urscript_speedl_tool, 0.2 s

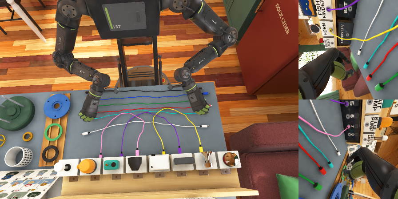R -372 908 276, -72 68 -15, 15 -6 -99, 12, tips 15 28 124, 15 66 125, 7 44 74, -10 40 66, -21 39 60. L 242 906 304, 72 69 -9, 7 6 100, 11, tips 15 -28 124, 15 -66 125, 6 -43 74, -10 -40 66, -21 -39 60. Base. Camera 988, -4 93 37, 100 4 0

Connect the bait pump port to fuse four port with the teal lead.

speedl(in_tool([0.057, -0.010, 0.090, 0.21, -0.02, 0.23]), a=5) # right
rq_move(223) # right
set_thumb([0.000, 0.000, 0.000]) # right
set_index([0.000, 0.000, 0.000]) # right
set_middle([0.000, 0.000, 0.000]) # right
set_ring([0.000, 0.000, 0.000]) # right
set_little([0.000, 0.000, 0.000]) # right
speedl(in_tool([0.057, 0.010, 0.084, -0.25, -0.03, -0.27]), a=5) # left
rq_move(224) # left
set_thumb([0.000, 0.000, 0.000]) # left
set_index([0.000, 0.000, 0.000]) # left
set_middle([0.000, 0.000, 0.000]) # left
set_ring([0.000, 0.000, 0.000]) # left
set_little([0.000, 0.000, 0.000]) # left
set_base([0.000, 0.000, 0.00])
